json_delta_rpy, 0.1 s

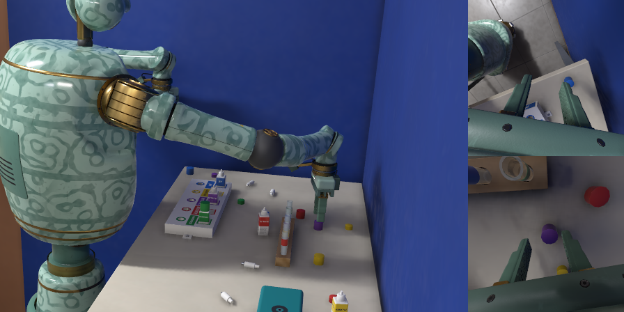R 583 -345 48, 0 1 -100, 59 80 0, 44. L 441 262 177, 0 1 -100, 99 12 0, 40. Base. Camera -622 -1439 731, 60 74 -31, 79 -62 5

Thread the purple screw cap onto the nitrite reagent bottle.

{"right": {"position": {"x": 2.1, "y": 0.3, "z": -4.7}}}
